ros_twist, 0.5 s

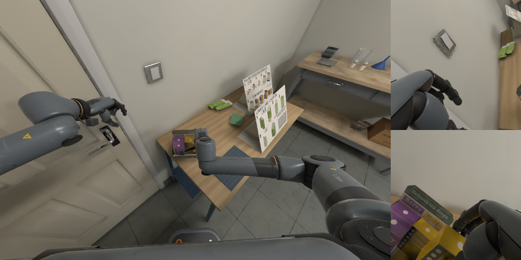R 544 -37 177, 26 -1 -97, 97 1 26, 37, tips 17 17 123, 26 71 125, 6 72 125, -15 73 121. L 532 291 373, 24 -7 -97, -94 24 -25, 24, tips 17 -19 124, 26 -74 125, 6 -44 75, -13 -41 67. Base. Camera 129 -4 739, 66 -3 -75, -4 -100 0

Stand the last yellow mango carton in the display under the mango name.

right_twist: {linear: {x: 0.018, y: 0.074, z: 0.019}, angular: {x: 0.00, y: -0.01, z: -0.03}}
right_gripper: {position: 0.023}
right_thumb: {thumb_x: 0.000, thumb_y: 0.000, thumb_z: 0.000}
right_index: {index_x: 0.000, index_y: 0.000, index_z: 0.000}
right_middle: {middle_x: 0.000, middle_y: 0.000, middle_z: 0.000}
right_ring: {ring_x: 0.000, ring_y: 0.000, ring_z: 0.000}
left_twist: {linear: {x: 0.000, y: 0.000, z: 0.000}, angular: {x: 0.00, y: 0.00, z: 0.00}}
left_gripper: {position: 0.024}
left_thumb: {thumb_x: 0.000, thumb_y: 0.000, thumb_z: 0.000}
left_index: {index_x: 0.000, index_y: 0.000, index_z: 0.000}
left_middle: {middle_x: 0.000, middle_y: 0.000, middle_z: 0.000}
left_ring: {ring_x: 0.000, ring_y: 0.000, ring_z: 0.000}
cmd_vel: {linear: {x: 0.000, y: 0.000}, angular: {z: 0.000}}
